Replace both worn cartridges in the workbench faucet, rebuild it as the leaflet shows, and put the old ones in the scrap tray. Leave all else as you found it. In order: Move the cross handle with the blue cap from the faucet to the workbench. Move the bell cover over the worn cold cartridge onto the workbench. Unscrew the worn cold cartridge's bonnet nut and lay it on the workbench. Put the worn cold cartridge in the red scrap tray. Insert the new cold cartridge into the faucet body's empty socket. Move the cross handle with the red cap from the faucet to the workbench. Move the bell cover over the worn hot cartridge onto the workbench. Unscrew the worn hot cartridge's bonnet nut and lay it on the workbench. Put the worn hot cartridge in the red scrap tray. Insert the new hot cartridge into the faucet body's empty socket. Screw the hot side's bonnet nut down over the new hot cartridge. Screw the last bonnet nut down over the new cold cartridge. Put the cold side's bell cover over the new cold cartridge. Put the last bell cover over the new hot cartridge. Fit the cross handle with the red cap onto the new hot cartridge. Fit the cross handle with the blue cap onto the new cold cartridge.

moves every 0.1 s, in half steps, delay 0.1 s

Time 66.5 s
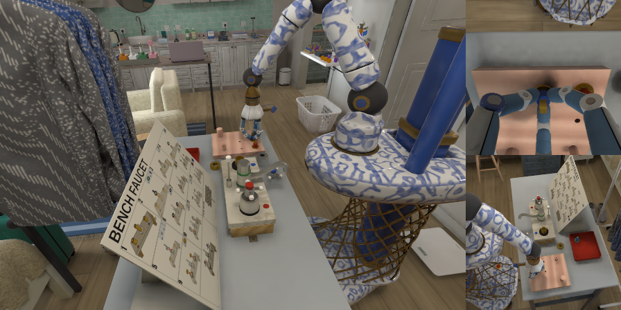C534 R518621468500600500460500409012t500486645i512507644m488507645e571498456

R500448497
R494450477
R487458452
R482464429
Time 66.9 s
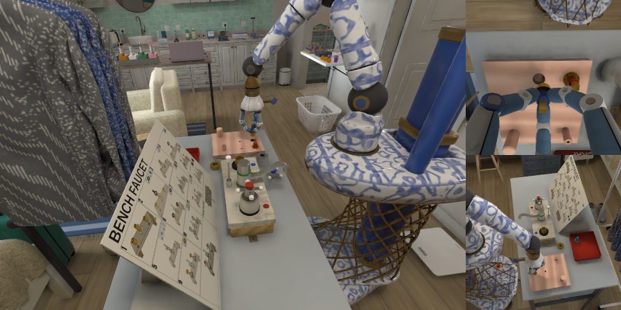C534 R517611465500600500459500409012t500486645i512507644m488507645e576494452

R479468415500500500500
R477470408
R477474408
R478478406
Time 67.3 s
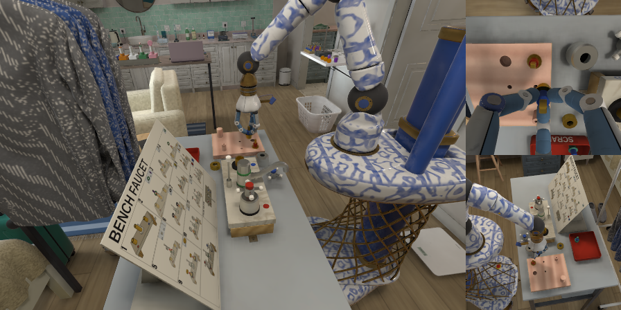C534 R513604446500600500459500409012t500486645i512507644m488507645e577491443

R476478405
R473478406
R475482407
R477486411
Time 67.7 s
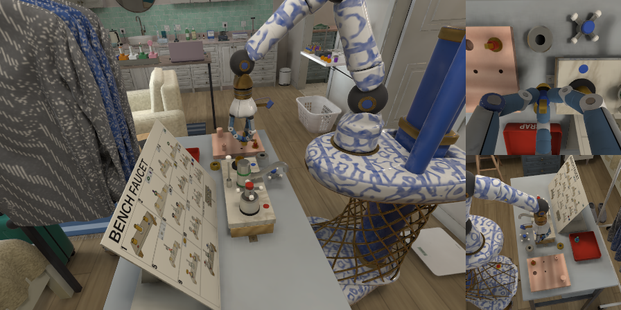C534 R507599425500600500459500409012t500486645i512507644m488507645e575491437

R480488417
R484494440
R491502464e484508499
R497502483
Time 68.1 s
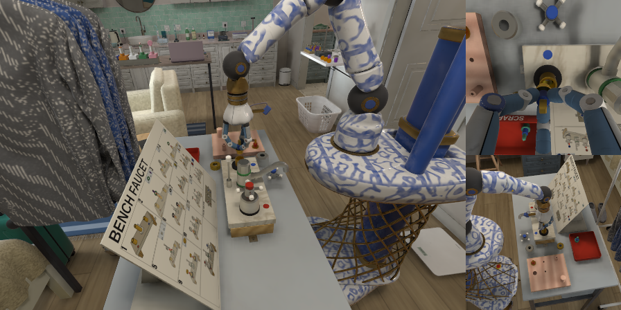C534 R504598409500600500460500409012t500486645i512507644m488507645e570492432

hold
hold
hold
R499500502
R500504500500498500500
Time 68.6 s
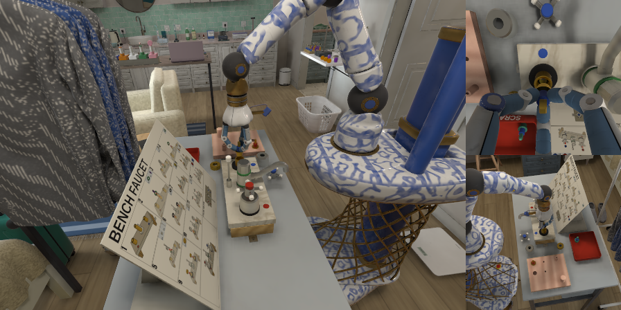C534 R503598408500600500459500409012t500486645i512507644m488507645e569493433

R500508500
R503510500
R503510500
R502510501
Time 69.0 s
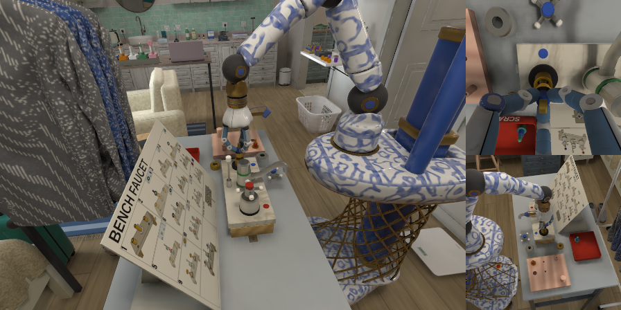C534 R504600408500600500460500408012t500486645i512507644m488507645e568493433

R500510500
R500510500
R500510500
R500512500
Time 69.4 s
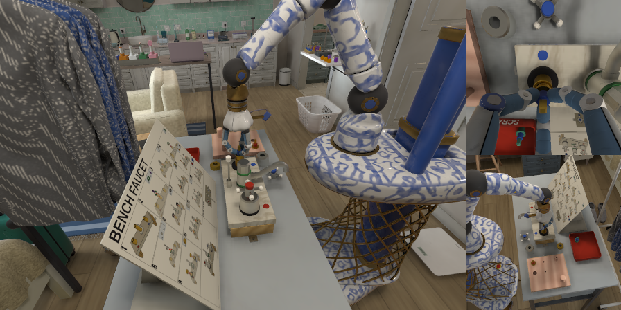C534 R504602408500600500460500408012t500486645i512507644m488507645e567494433

R500514500
R500514500
R500516500
R500516500
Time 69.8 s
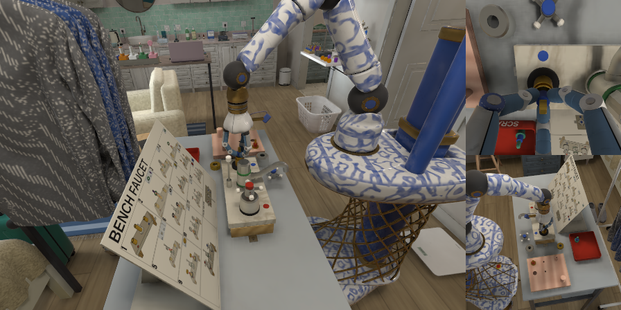C534 R504604408500600500460500408012t500486645i512507644m488507644e566494433

R500518500
R500518500
R500518500
R500522500
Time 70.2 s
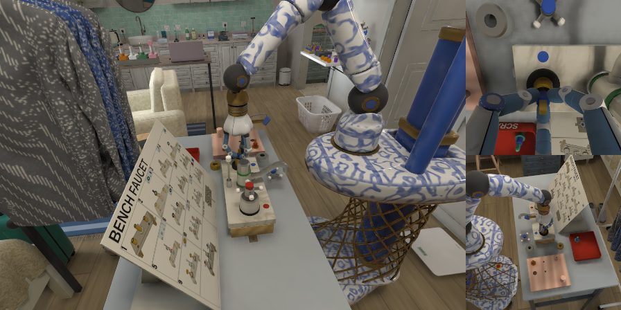C534 R504606408500600500460500408011t500486645i512507644m488507644e565495433

R500524500
R500524500
hold
hold
R500524500
R500526500
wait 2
R500514500t500506498i493496497m507496497
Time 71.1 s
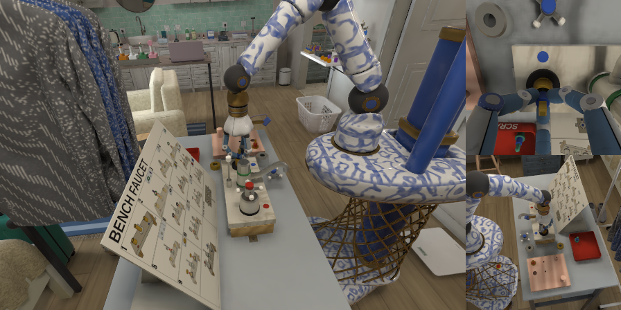C534 R504606408500600500460500408011t500486644i512507643m488506643e565495433

R500502500t500500501i499500500m501500500
R500502500t500499500i501500500m499500500
Ri501500500m499500500
Rt500500499
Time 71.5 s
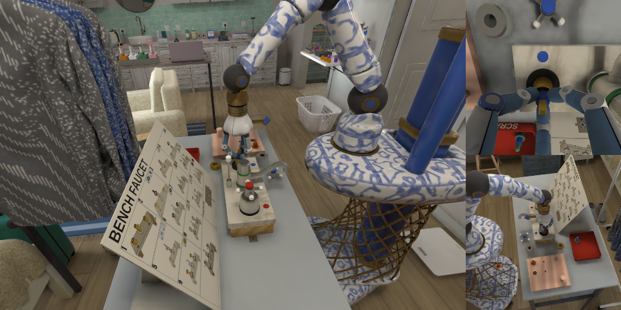C534 R504606408500600500460500408014t500484645i513507644m487507644e565495433

R502500501i499500500m501500500
R502492501t500498500i502501500m498501500
R500482500t500497500i502502500m498501500
R500466500m498501499
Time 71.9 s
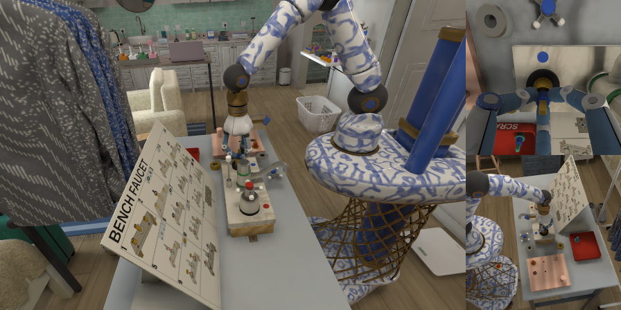C534 R504605408500600500460500408016t500483645i514508644m486508644e565495433

R500452497m499501500
R500440486t500497501i503502502m497502502
R503434468t500497501i504502502m496503502
R507442441t500497501i504502502m496503502
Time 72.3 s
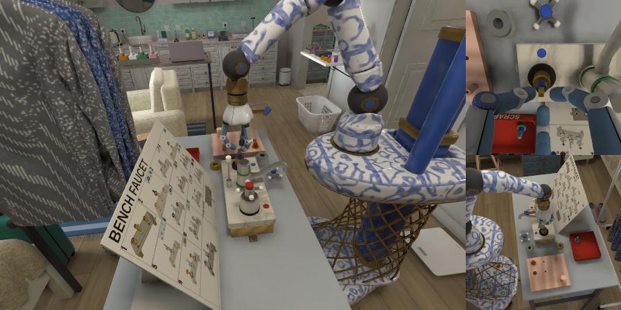C534 R504597407500600500460500408021t500480645i515509644m484509643e570492432

R509458418t500498501i503502501
R508472405t500498501m498501501
R507484403i502501501
R509492399
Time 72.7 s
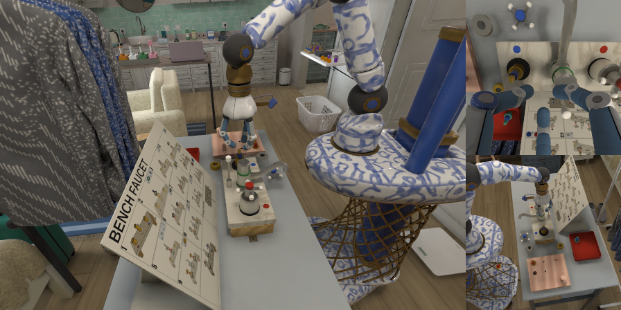C534 R506585390500600500460500408030t500477646i519512646m480512646e572491427

R508498401500502500500
R509504404
R509508414
R508510437
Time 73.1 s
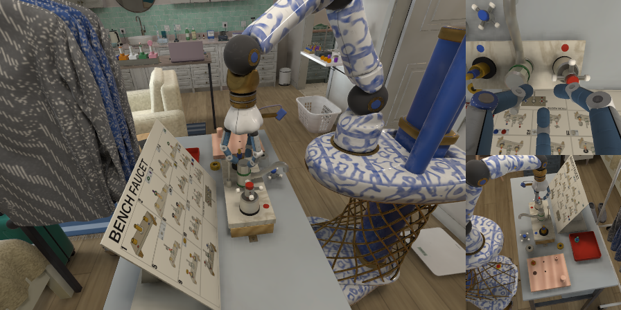C534 R508584368501600501459501409031t500476646i521512647m480512646e566495419

R504512463
R501506484
R501502496
hold
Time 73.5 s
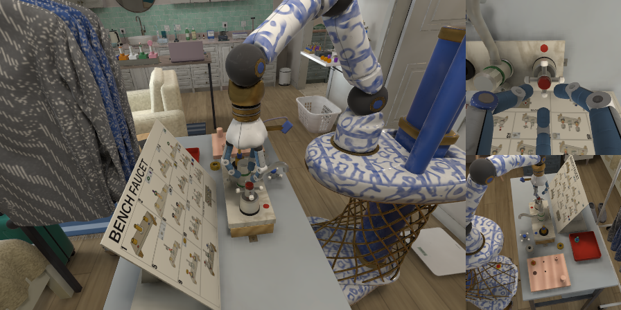C534 R509586358500600500459501409031t500476646i521512647m480512646e562497414

hold
R503506500
R507516500
R504528501
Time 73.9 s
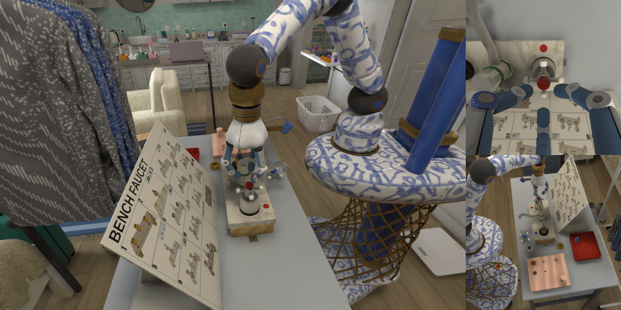C534 R509587358500600500459500409031t500476646i521512647m480512646e562497414

R502536501
R500532500
R500522500t500502500i497498500m501499500
R502512501t500505500i496497500m503498500
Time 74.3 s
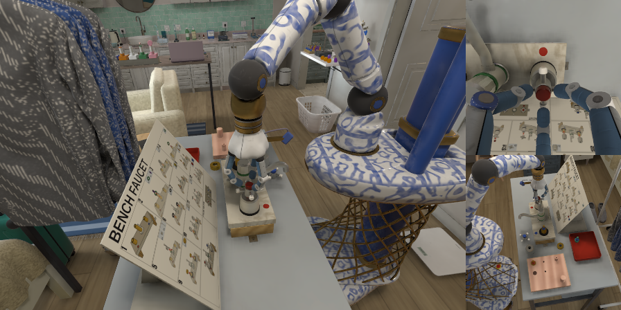C534 R510594358500600500459500409031t500476646i521512647m480512646e561498413

Ri495497500
R500500500t500505500i495497500m504498500
Rt500505500i496498500m504498500
hold
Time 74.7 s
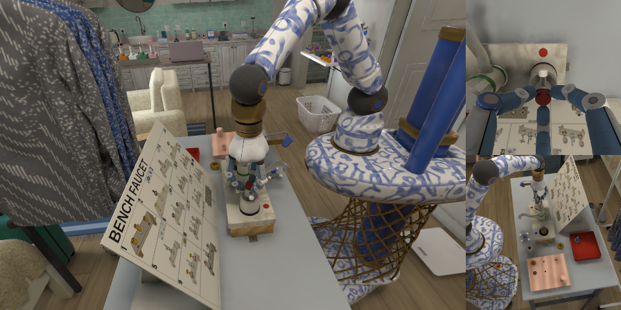C534 R510595358500600500459500409022t500481646i516509647m483510646e560499413

Rt500501500i498499499m501500500
Rt500504498i494496497m504498498
Rt500506497i491494495m507496496
hold
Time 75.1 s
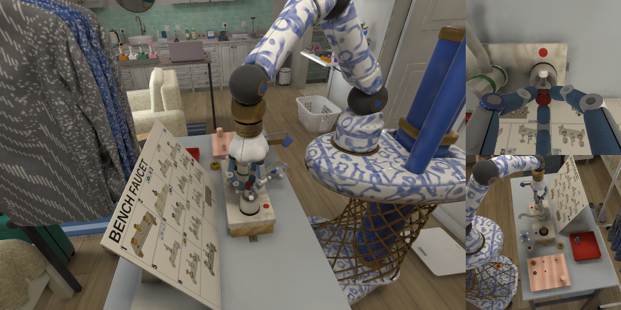C534 R510595358500600500459500409018t500483647i515509647m485509646e560499413

R500490500t500506497i491495496m507496497
R500478500
R499462502
R501452498
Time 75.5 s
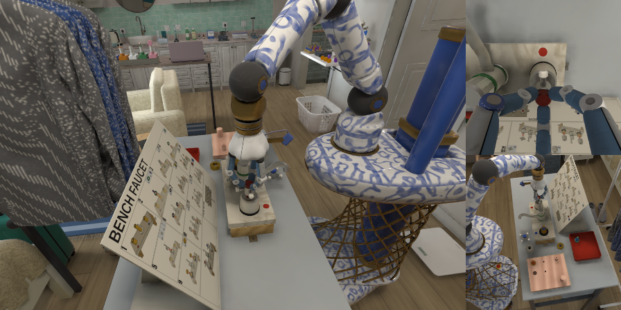C534 R510594358500600500459500409017t500484646i514508647m485509646e561498414

R509462487t500507497i491494495m508495496
R518484474t500508497i490493495m509495496
R528514456t500509496i489492494m510494495
R537540443
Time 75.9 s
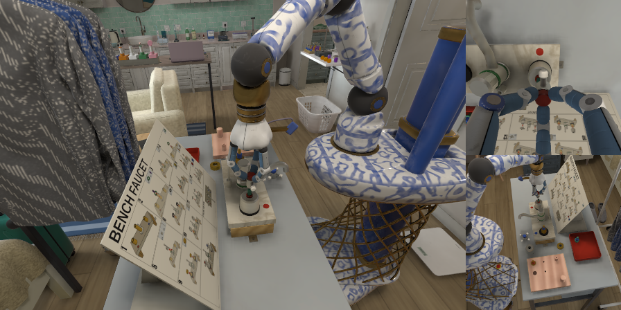C534 R512586355500600500459500409017t500484646i514508647m485508646e564497413

R541558438
R540566440
R538572446e476528464
R533578452
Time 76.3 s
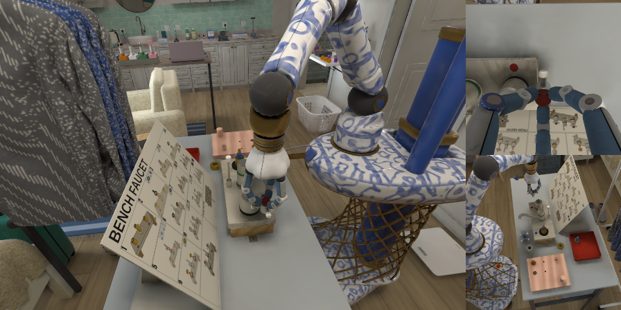C534 R520597343500600501459501409016t500484646i514508647m485508646e561501405

R524582463
R518582474
R509566487
R504546498
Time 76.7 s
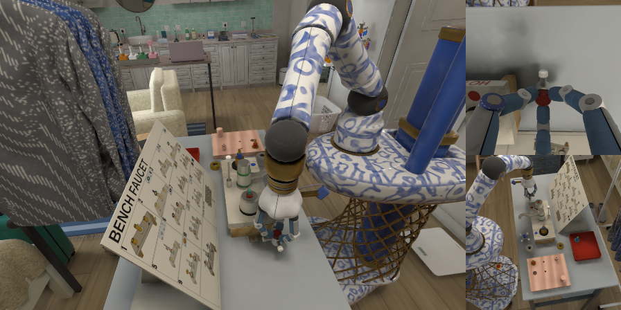C534 R526616334501600501459501409016t500484646i514508647m485508646e555508396

R500530500
R500518500t500507497i491494495m508496496
R500508500t500506497i493495496m506497497
Ri492494496m507496497
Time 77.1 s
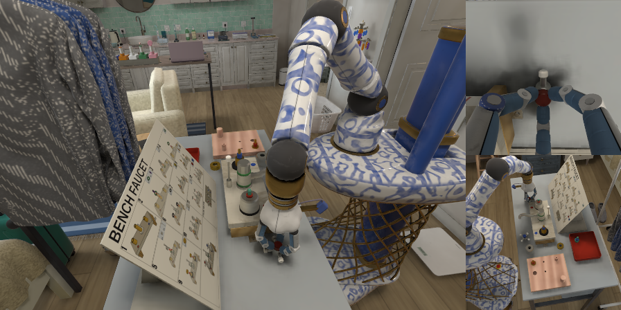C534 R526623333500600500459500409016t500484646i514508646m486508646e553512394

Rt500507497i491494495m508496496
Rt500508497i490493495m509495496
Rt500507497i492494496m507496497
Rt500502499i497498499m502499499
R499500502t500499500i501500500m499500500
Rt500498500i501501500m499501500
R500500500t500498500i502501500m498501500
Rt500498500i502501500m498501500
R500498500t500498500m498501500
R499490502t500493500i507504500m493504500
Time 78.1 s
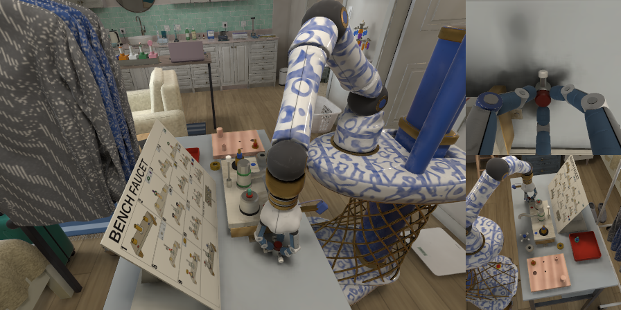C534 R526623333500600500459500409022t500481646i516509647m483510646e553512394

R499480502500502500500t500487500i512507500m488507501
R498466506500510500500t500483500i516509500m485509501
R494452513500516500500t500487500
R481438528500520500500
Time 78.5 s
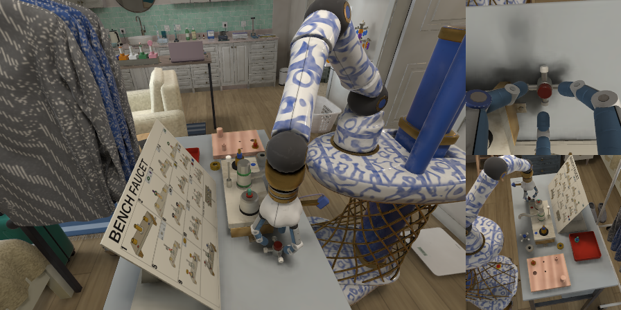C534 R526619334500600500456500410046t500468647i526515647m473515647e554510395

R471430545500524500500
R463432557500526500500
R457440565500526500500
R455452568500526500500
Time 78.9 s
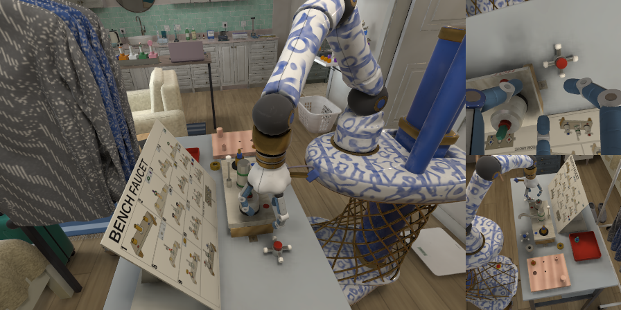C534 R519603345500600499439499420061t500461646i533519647m467519647e559502403

R457468565501526498500
R467498550503526500500
R480524532502524501500
R489538516500520500500
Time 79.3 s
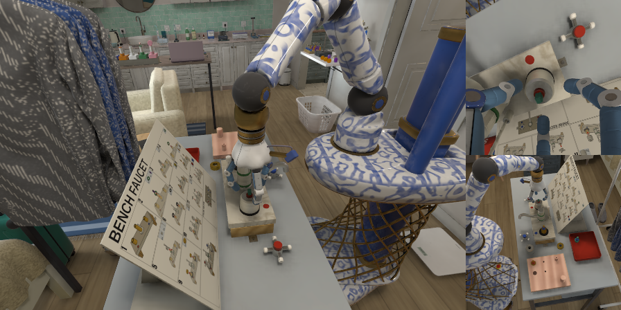C534 R511599357500600500425500434061t500461646i533519647m467519647e561499410

R497540505500514500500
R500532500500508500500
R501520498t500503500i497499500m503498500
R500510500t500508500i495497500m505497500
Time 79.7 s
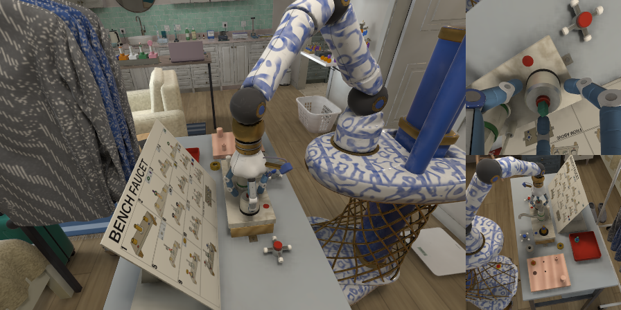C534 R510607358500600500419500441061t500461646i533519647m467519647e558501409

Rt500510500
Rt500505500i495497500m505497500
R500500500t500501500i495497500m505497500
Rt500502499i498499499m502499499
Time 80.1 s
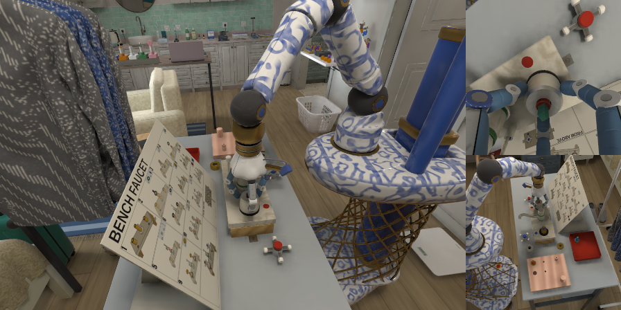C534 R510608358500600500419500441048t500469647i528516647m472516647e558502409

Rt500506498i494497498m505497498
Rt500510497i490495496m509495496
Rt500510497i490494496m510495496
R500498500
R500488500m509495497
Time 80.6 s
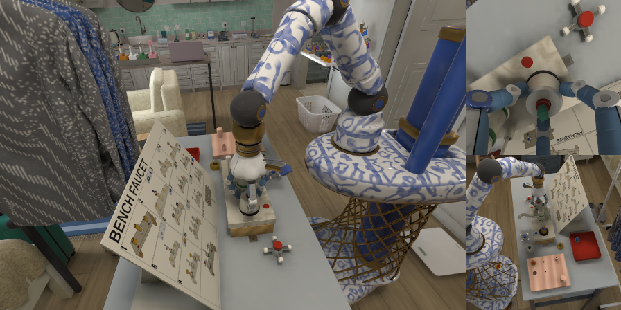C534 R510608358500600500419500441045t500470646i527516646m474515646e558502409

R500476500
R500456500500504500500
R500440500500510500500
R500432500500516500500
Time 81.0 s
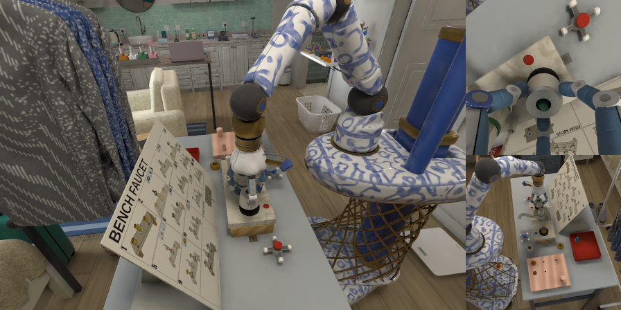C534 R510603358500600500418500442044t500470646i527515646m474515646e560500410

R502430501500520500500
R509440501500522500500
R525460503500522500500
R547494506500522500500
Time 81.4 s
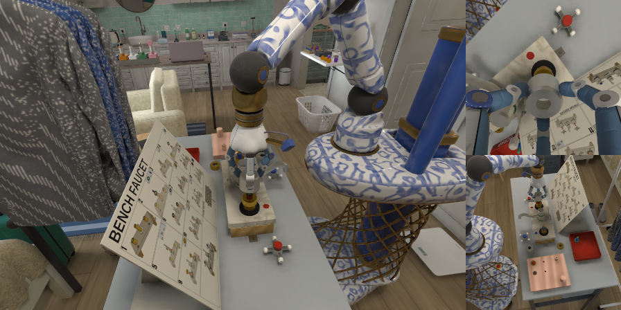C534 R510589358500600499412500452044t500470646i527516646m474515646e566495411

R569526509501524498500
R578550511501524498500
R575564511500524500500
R568576511500524500500
